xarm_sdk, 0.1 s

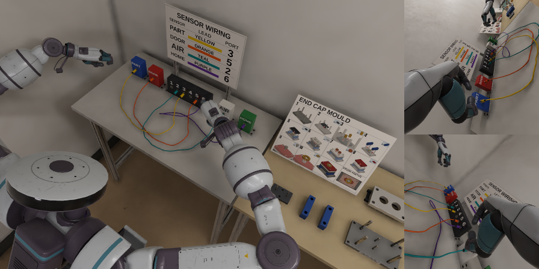R 793 -88 182, 48 25 -84, 40 79 47, 9, tips 24 37 133, 26 79 135, 8 54 93. L 752 509 184, 58 -5 -81, -46 80 -38, 8, tips 24 -38 133, 26 -79 135, 9 -54 93. Base. Camera 52 -507 1183, 51 31 -80, 57 -82 5
right.set_servo_cartesian([793.1, -87.7, 182.0, 150.9, 16.3, 144.3])
right.set_gripper_position(65)
right.move_thumb(24.5, 37.3, 132.9)
right.move_index(26.4, 79.2, 134.9)
right.move_middle(8.2, 54.3, 93.1)
left.set_servo_cartesian([752.4, 508.5, 184.2, -154.8, 26.1, -138.3])
left.set_gripper_position(60)
left.move_thumb(23.9, -37.8, 132.9)
left.move_index(26.3, -78.7, 135.4)
left.move_middle(8.7, -54.5, 93.0)
base.move(0.0, 0.0, 0.0)

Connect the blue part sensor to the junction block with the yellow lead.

finish()
